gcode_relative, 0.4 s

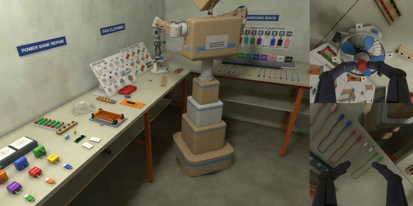R 310 -280 1047, 0 0 -100, 1 100 0, 52, tips 0 -35 146, 0 34 147. L 512 287 1018, 0 0 -100, -99 -12 0, 19, tips 0 19 129, 0 -17 130. Base. Camera -1593 913 1587, 86 -23 -46, -28 -96 -4

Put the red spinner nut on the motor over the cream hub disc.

T2 G91 G1 X0.4 Y-0.5 Z-1.6 A0.0 B0.0 C0.0 S4.5
